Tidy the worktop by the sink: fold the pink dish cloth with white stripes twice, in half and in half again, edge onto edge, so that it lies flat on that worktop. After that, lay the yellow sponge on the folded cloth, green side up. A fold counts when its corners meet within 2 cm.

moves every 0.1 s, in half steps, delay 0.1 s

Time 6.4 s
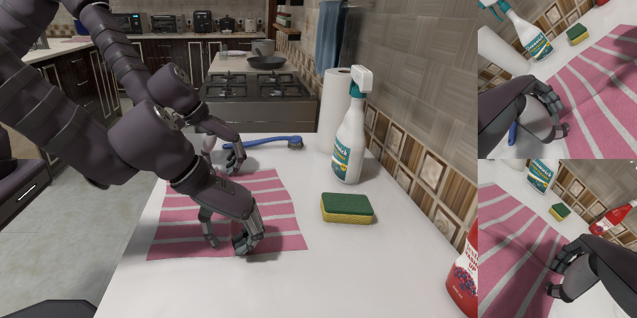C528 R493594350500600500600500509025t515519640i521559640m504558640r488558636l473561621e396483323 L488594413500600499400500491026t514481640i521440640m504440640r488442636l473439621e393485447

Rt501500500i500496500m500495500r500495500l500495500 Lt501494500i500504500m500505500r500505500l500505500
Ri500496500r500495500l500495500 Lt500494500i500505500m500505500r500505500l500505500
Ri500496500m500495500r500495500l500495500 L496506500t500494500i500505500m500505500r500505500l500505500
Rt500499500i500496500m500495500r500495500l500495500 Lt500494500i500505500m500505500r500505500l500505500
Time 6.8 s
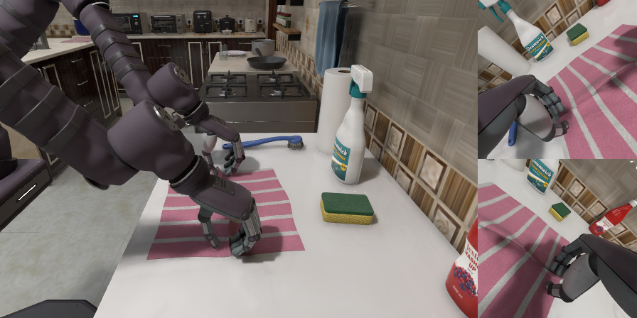C528 R493594350500600500600500509019t515520639i521554640m504553640r487552636l473554621e396483323 L488594413500600499400500491016t515477640i521445641m504446640r487448636l473446621e393485447

Ri500496500r500495500l500495500 Lt500494500i500505500m500505500r500505500l500505500
Ri500496500m500495500r500495500l500495500 Lt501494500i500505500m500505500r500505500l500505500
Ri500496500m500495500r500495500l500495500 Lt501493500i500505500m500505500r500505500l500505500
Ri500496500r500496500l500496500 Lt501493500i500505500m500505500r500504500l500504500
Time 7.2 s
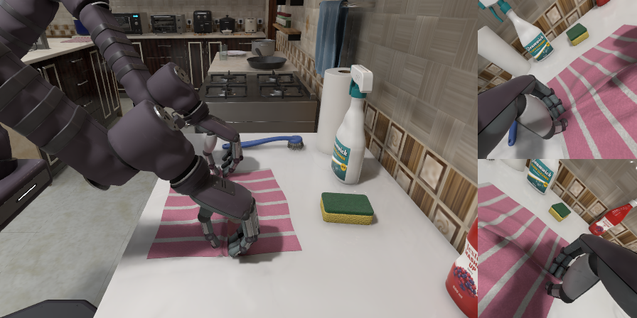C528 R493594350500600500600500509014t515519639i521549640m504547640r487546636l473548621e396483323 L488594413500600499400500491005t515472640i521451641m504452641r487454636l473452621e393485447

Ri500496500m500495500 Lt500493500i500505500m500505500
Ri500496500 Lt500492499i500505500m500504500
Ri500496500 Lt501485496i499507497m500503498
Rt501510499i500498499m500499499 Lt503472490i498513493m500507496
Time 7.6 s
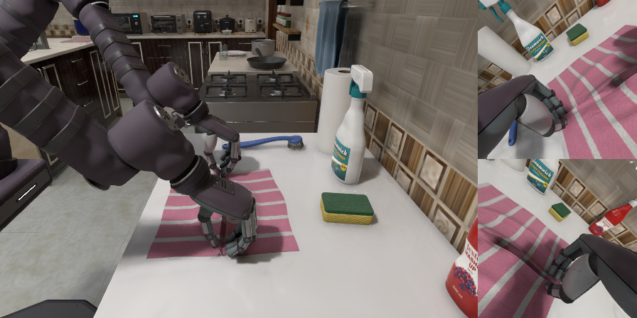C528 R493594350500600500600500509009t515519639i521544640m504542640r487543636l473545621e396483323 L488594413500600499400500491000t515470641i521455642m504456641r487457636l473455621e393485447

Rt502523496i499492496m500496498 Lt504463484i497518490m501510494
Rt503534491i498487493m501493496
Rt502531490i497486493m501492496
Rt502530489i496484492
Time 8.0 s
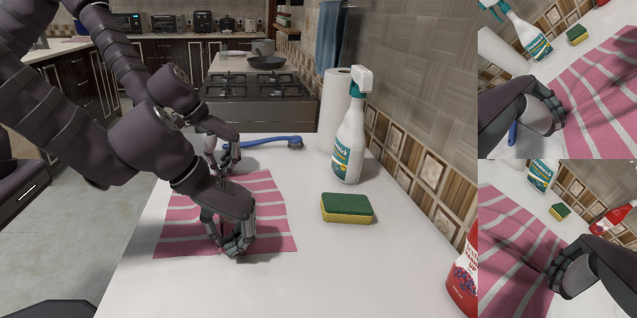C528 R493594350500600500600500509000t516529639i523542639m505540639r487543636l473545621e396483323 L488594413500600499400500491000t515467640i520454641m505457640r487457636l473455621e393485447

hold
Rt502530489i493485493
Ri495484492
Rt503530488i496483491
hold
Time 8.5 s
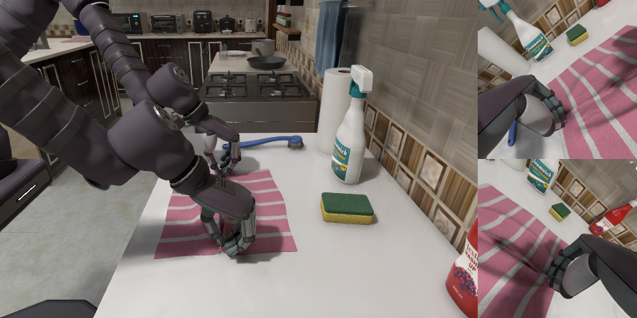C528 R493594350500600500600500509000t516531639i523542640m505540640r487543636l473545621e396483322 L488594413500600499400500491000t515467640i520454641m505457640r487457636l473455621e393485447

hold
R500482498t503530488e494494503 L498484504
R500458498e484486496 L498462504
R502434498 L502436502
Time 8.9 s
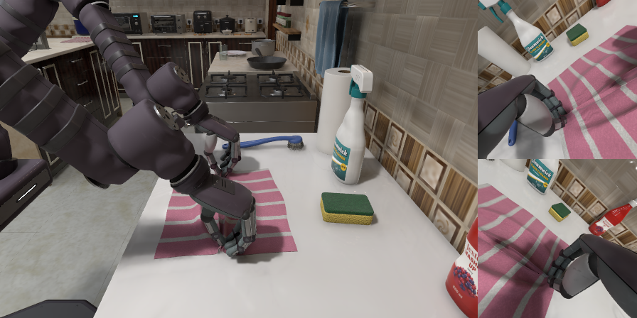C528 R494594350500600500600500509000t515531639i521542641m505541640r487543636l473545621e396483323 L488593413500600499400500491000t515467640i520454641m505457640r487457636l473455621e392485447

R504420498 L506420499502500498500
R517420496501500494500 L518418496503500494500
R535424493499500490500 L537422494503500488500
R559430490500500482500 L561430490502500482500
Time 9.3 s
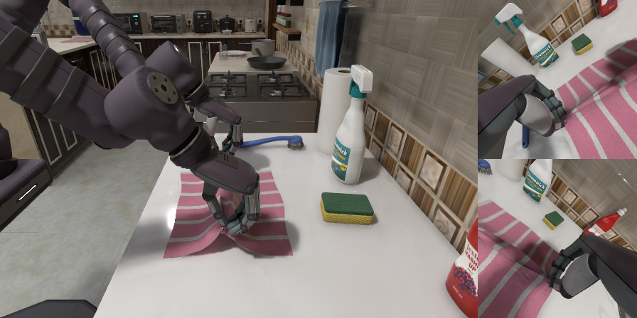C528 R496581350501600500600499509000t515531639i521542641m505541640r487543636l473545621e392480319 L490581413501600500400501491000t515467640i520454642m505457640r487457636l473455621e388480446

R580434488502500476500 L582434488502500476500
R594440485503500474500 L594438485503500474500
R600442484503498472500 L598442485503500472500
R602444484503498472500 L600442486503500472500
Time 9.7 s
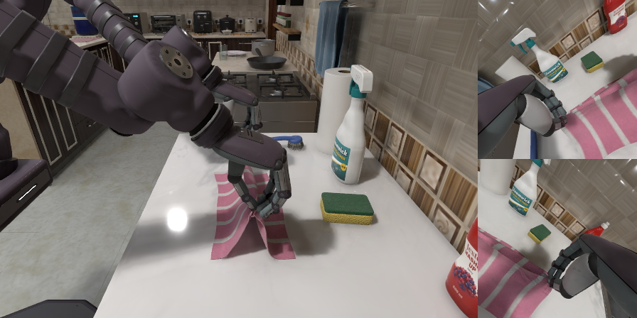C528 R512570348515599501598485509000t515531639i521542641m505541640r487543636l473545621e394482320 L506569411516599502402516491000t515467640i520454642m505457640r487457636l473455621e391482443

R600442484503500470500e534530525 L600444486503500472500
R596444485503500472500e536534522 L596446485503500472500
R588450486503500474500e538538506 L588450484503500474500
R573458489502500478500e535538491 L571460489500500478500
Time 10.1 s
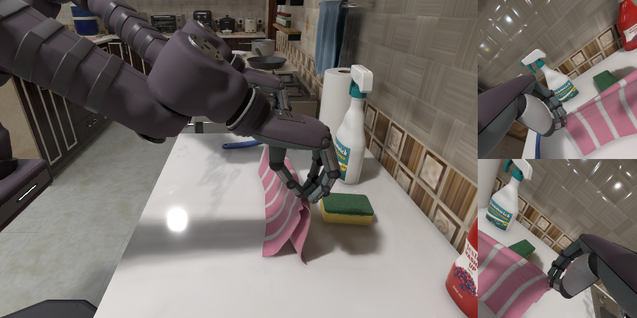C528 R529561346530595503595469509000t515531639i521542641m505541640r487543636l473545621e400486323 L523561409530595503405530492000t515467640i520454642m505457640r487457636l473455621e398487440

R555468489502500484500e530534481 L553468491500500482500
R533480493e522526484 L531480495
Re513516487 Li498520489
Re507508495
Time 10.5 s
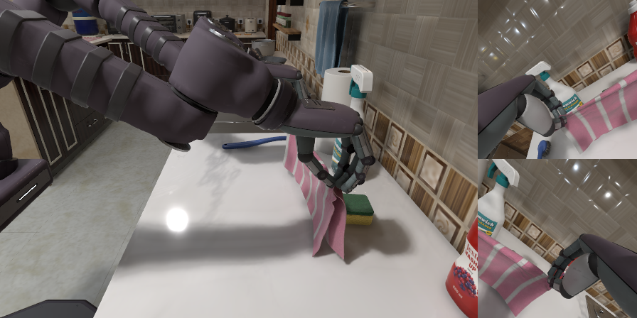C528 R536557345536593503593463509000t515531639i521542641m505541640r487543636l473545621e403490321 L530557408537593503407537492000t515467640i520454642m505457640r487457636l473455621e401489439

R498498500500500498500e504506498
hold
hold
L498498500
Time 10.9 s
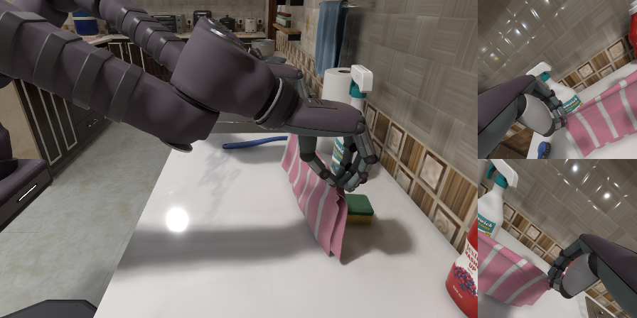C528 R537557345537593503592463509000t515531639i521542641m505541640r487543636l473545621e403491320 L531557408537593503408537492000t515467640i521454642m505457640r487457636l473455621e401490439

hold
hold
hold
hold
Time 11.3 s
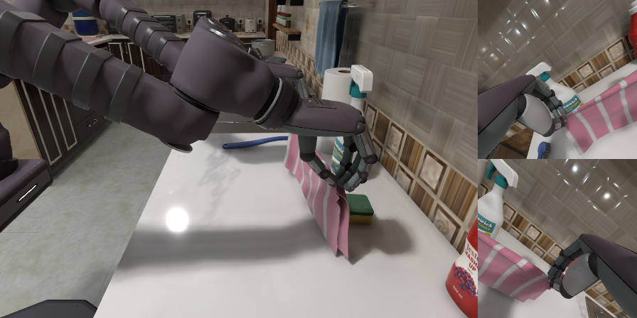C528 R537557345537593503592463509000t515531639i521542641m505541640r487543636l473545621e403491320 L531557408537593503408537492000t515467640i521454642m505457640r487457636l473455621e401490439

hold
hold
hold
hold
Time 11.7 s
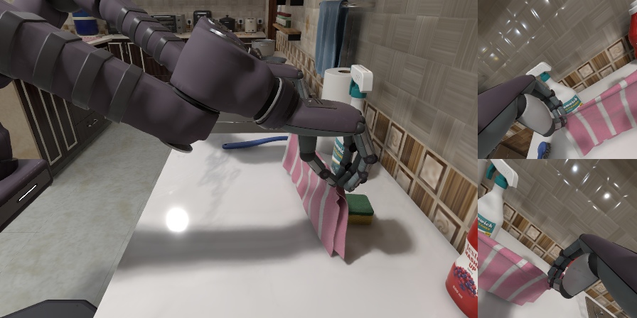C528 R537557345537593503592463509000t515531639i521542641m505541640r487543636l473545621e403491320 L531557408537593503408537492000t515467640i521454642m505457640r487457636l473455621e401490439

hold
hold
hold
hold
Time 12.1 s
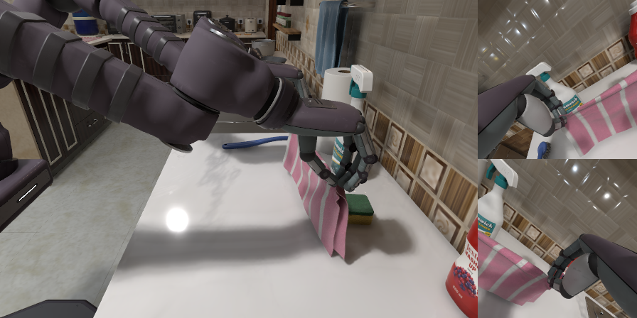C528 R537557345537593503592463509000t515531639i521542641m505541640r487543636l473545621e403491320 L531557408537593503408537492000t515467640i521454642m505457640r487457636l473455621e401490439

hold
hold
hold
hold
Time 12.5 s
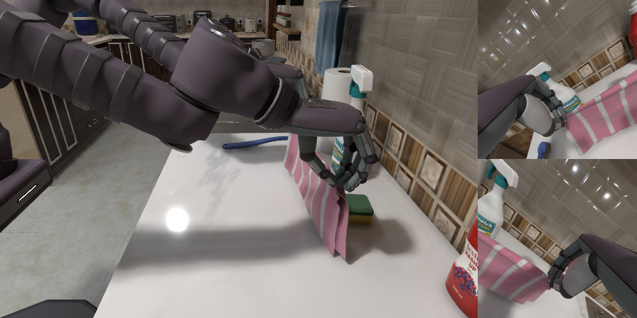C528 R537557345537593503592463509000t515531639i521542641m505541640r487543636l473545621e403491320 L531557408537593503408537492000t515467640i521454642m505457640r487457636l473455621e401490439

hold
hold
hold
R476510496500500502500 L476508498500500502500
R452520493500500504500 L454518496500500504500
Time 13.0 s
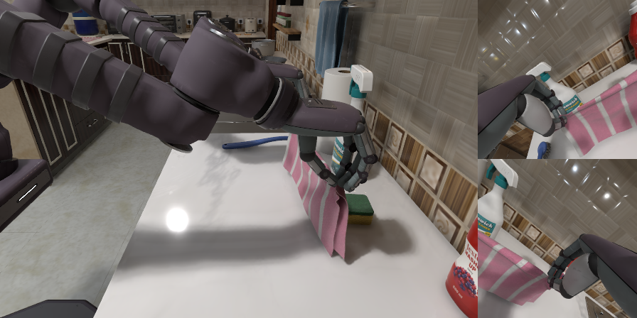C528 R537557345537593503592463509000t515531639i521542641m505541640r487543636l473545621e403491320 L531557408537593503408537492000t515467640i521454642m505457640r487457636l473455621e401490439

R431530491499500506500 L430530493499500506500
R418532492499500506500 L418534492499500506500
R412534493499500506500 L412536493499500508500
R408534493501500508500 L410536493499500508500
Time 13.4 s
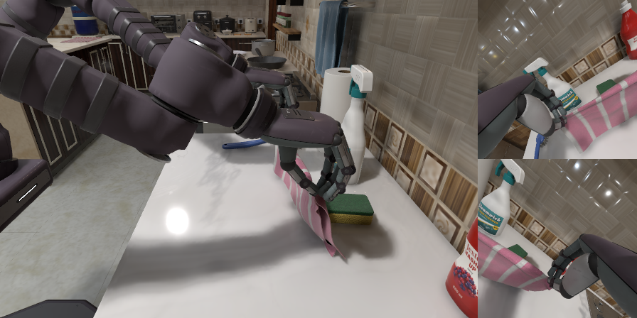C528 R528561343535594503593465509000t515531639i521542641m505541640r487543636l473545621e400488310 L522561406535594503407535491000t515467640i521454642m505457640r487457636l473455621e397487442

R408530491501500508500 L408532491499500508500
R406528491499500510500 L406530491499500510500
R406530491499500510500e458472478 L406528493499500510500
R408532491499500510500e460472482 L408530493499500510500
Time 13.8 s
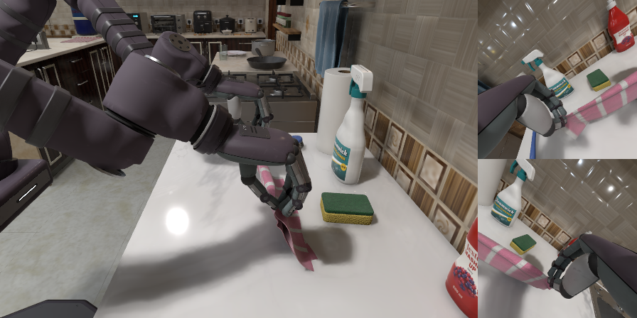C528 R511567342530595502595470509000t515531639i521542641m505541640r487543636l473545621e391483300 L505567405530595502405530491000t515467640i521454642m505457640r487457636l473455621e389481446

R410538491499500512500e465478485 L412536493499500512500
R414542492499500514500e471482485 L414542492499500514500
R418548492499500514500e477488488 L418548494499500514500
R420552492499498514500 L420552494501500514500
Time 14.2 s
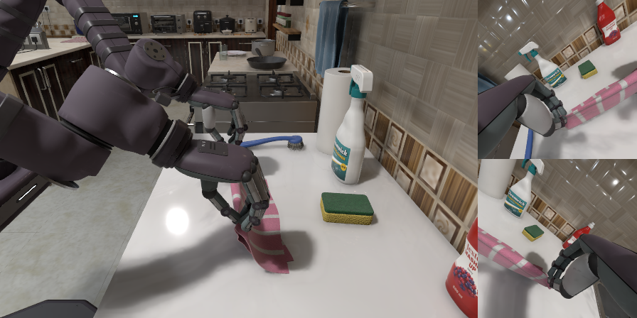C528 R498573341525597502596475509000t515531639i521542641m505541640r487543636l473545621e386480298 L492573404525597502404525491000t515467640i521454642m505457640r487457636l473455621e385479447

R420554492499500514500 L420554494501500514500
R420554492498500516500 L420554492498500516500
R422554492498500516500 L422554492498500516500
R424552493499500514500 L424552493499500514500
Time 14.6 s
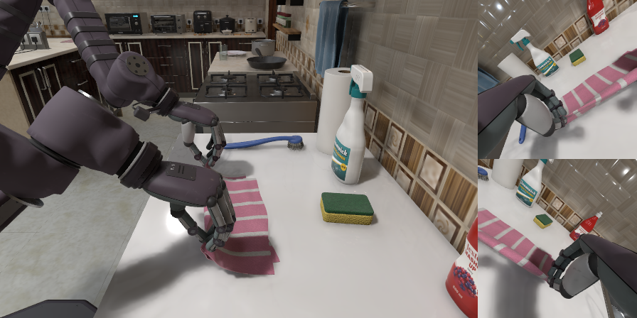C528 R485582340518598501598482509000t515531639i521542641m505541640r487543636l473545621e383479296 L479582403517598502402517491000t515467640i521454642m505457640r487457636l473455621e383478448

R434546494499500512500 L434546494499500512500
R446536495499500510500 L448536497499500510500i497519490
R466522497t502522492i498490494m499498497r500504500l499504500 L466522499t502475490i498512493m499503497r500496500l499496500
Rt501506498i500505498m499509499r500509500l500506499 Lt500493497i499498497m499492499r500491500l500494499
